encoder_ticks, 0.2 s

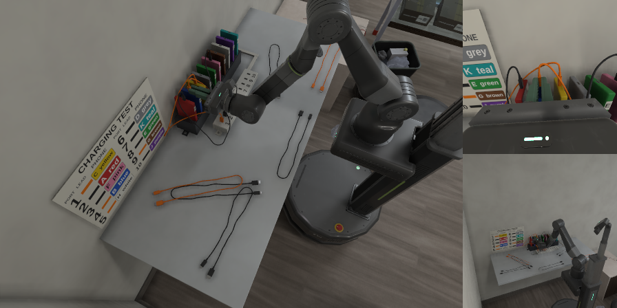R joints -22 53 96 -156 59 168, 702 243 185, 100 3 -4, 3 -100 0, 6. Torso joints 485. Base. Camera 289 785 991, 20 -41 -89, -90 -44 0
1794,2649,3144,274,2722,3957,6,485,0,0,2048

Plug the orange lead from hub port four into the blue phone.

1794,2658,3143,275,2719,3958,0,485,0,0,2048
